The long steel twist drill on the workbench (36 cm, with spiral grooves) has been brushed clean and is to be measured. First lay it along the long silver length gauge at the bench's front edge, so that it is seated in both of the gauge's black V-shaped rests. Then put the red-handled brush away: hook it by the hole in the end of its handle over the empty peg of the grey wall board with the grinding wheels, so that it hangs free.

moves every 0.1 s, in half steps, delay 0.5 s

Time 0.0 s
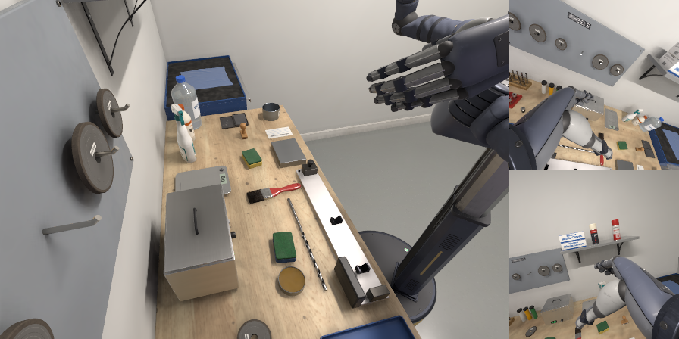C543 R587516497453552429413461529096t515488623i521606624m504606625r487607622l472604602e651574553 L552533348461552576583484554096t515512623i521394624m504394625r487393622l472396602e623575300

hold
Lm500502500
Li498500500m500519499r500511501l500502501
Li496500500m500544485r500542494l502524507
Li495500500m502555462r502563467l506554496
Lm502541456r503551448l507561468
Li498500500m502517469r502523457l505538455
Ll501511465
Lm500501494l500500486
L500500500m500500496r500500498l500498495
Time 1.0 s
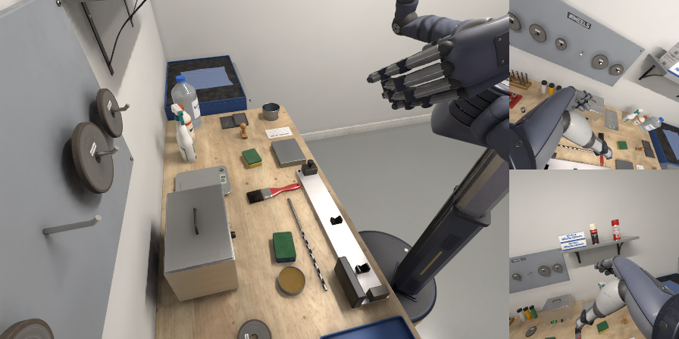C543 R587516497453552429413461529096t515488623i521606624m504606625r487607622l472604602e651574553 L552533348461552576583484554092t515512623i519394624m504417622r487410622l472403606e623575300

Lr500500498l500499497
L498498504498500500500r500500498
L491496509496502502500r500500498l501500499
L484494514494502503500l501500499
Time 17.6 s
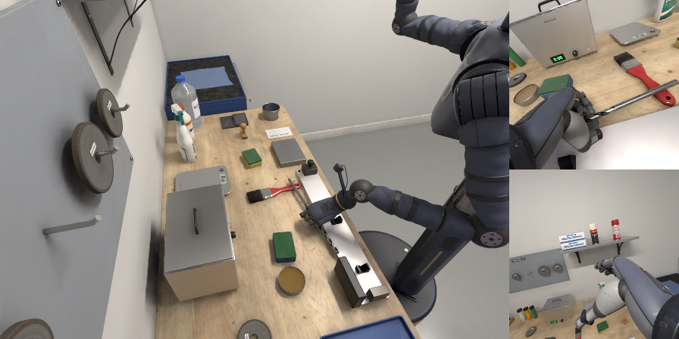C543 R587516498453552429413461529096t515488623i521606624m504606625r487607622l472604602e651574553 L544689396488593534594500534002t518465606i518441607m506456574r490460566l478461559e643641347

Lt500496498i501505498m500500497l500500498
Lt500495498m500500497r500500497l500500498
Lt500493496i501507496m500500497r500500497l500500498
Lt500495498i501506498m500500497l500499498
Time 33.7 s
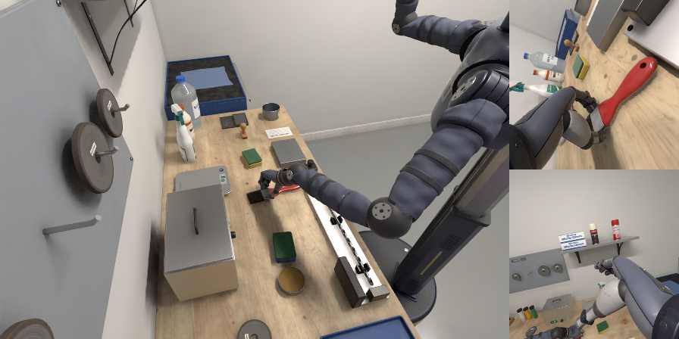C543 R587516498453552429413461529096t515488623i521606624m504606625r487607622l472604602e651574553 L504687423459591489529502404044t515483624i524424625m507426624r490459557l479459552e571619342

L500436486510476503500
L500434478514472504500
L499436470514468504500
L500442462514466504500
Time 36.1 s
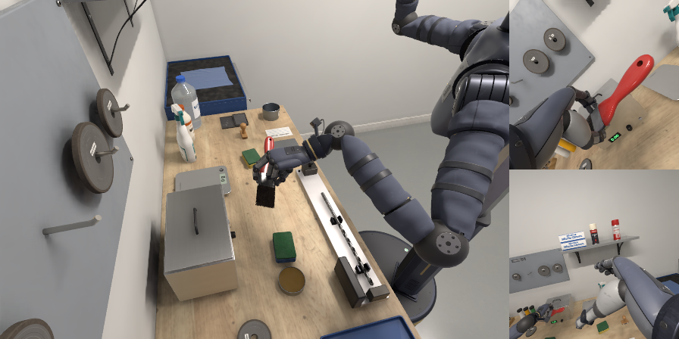C543 R587516498453552429413461529096t515488623i521606624m504606625r487607622l472604602e651574553 L504624379460591488591541509043t516483624i524423625m507426625r490457556l478458551e589616323

L490470445513464506500
L490470447513464506500
L490470447514466504500e481494508
L490468447514466504500e479490506
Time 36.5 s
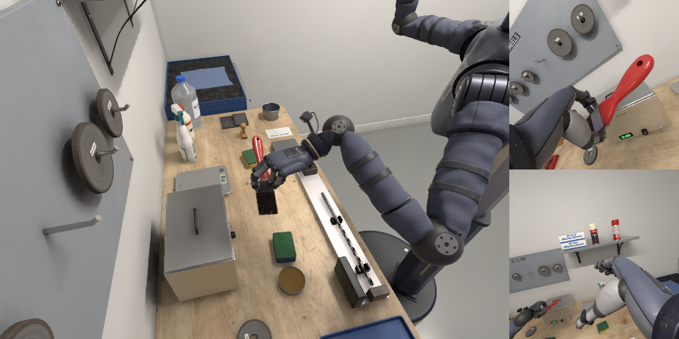C543 R587516497453552429413461529096t515488623i521606624m504606625r487607622l472604602e651574553 L502617367460591488583541536043t516483624i524423625m507426625r490457556l478458551e589618325

L490470447516466504500e477490507
L490470445516466504500e475490507
L488470444514466504500e475486507
L488470446513464506500e473484507
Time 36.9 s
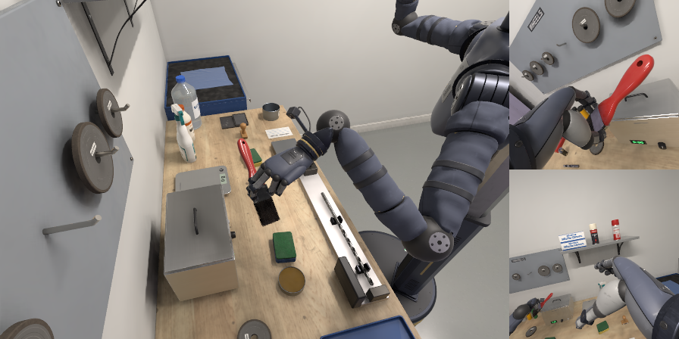C543 R587516497453552429413461529096t515488623i521606624m504606625r487607622l472604602e651574553 L500612357460591487571539558043t516483624i524423625m507426625r490457556l478458551e586619328

L490470447513464506500
L490470445514466504500
L490470445514466504500
L490468445513466506500e468482516
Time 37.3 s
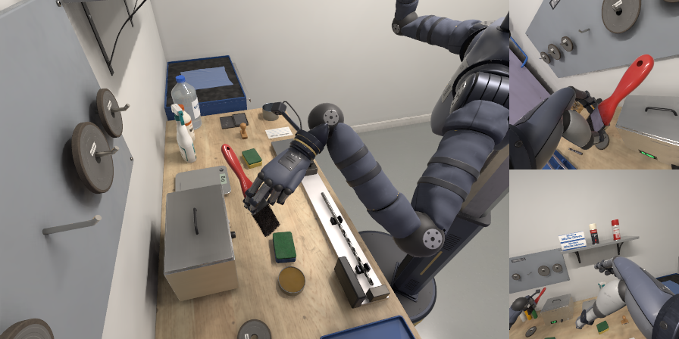C543 R587516498453552429413461529096t515488623i521606624m504606625r487607622l472604602e651574553 L497605344461591488551532580043t516483624i524423625m507426625r490457556l478458551e581617329

L490470449513468506500e455508559
L489474454514470504500e447512577
L485476458512470503500e451492559
L479474455510470503500e458470530
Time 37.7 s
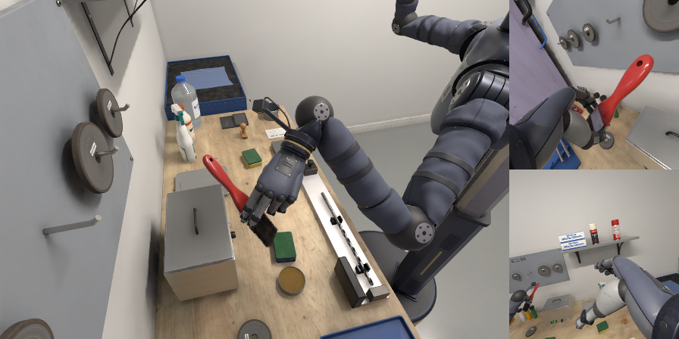C543 R587516498453552429413461529096t515488623i521606624m504606625r487607622l472604602e651574553 L495599332461591488528524593043t516483624i524423625m507426625r490457556l478458551e575613331

L475474457510472503500
L470474458510474503500
L470476464510478503500
L471480473508482503500
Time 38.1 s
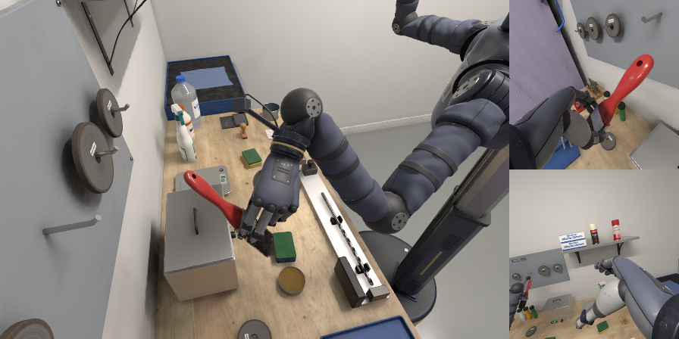C543 R587516497453552429413461529096t515488623i521606624m504606625r487607622l472604602e651574553 L492593321462592489504514599043t516483624i524423625m507426625r490457556l478458551e566613341

L474486483504486502500
L479490488502492502500
L487494492502496502500
L492496497
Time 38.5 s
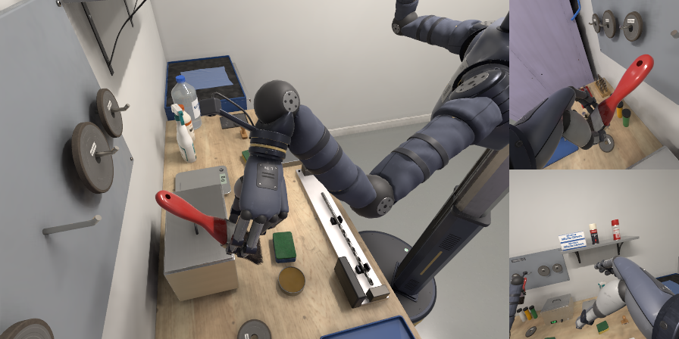C543 R587516497453552429413461529096t515488623i521606624m504606625r487607622l472604602e651574553 L487587312462592488484506598043t516483624i524423625m507426625r490457556l478458551e558604345

L496498500
L498500500500500502500
L500500500
hold
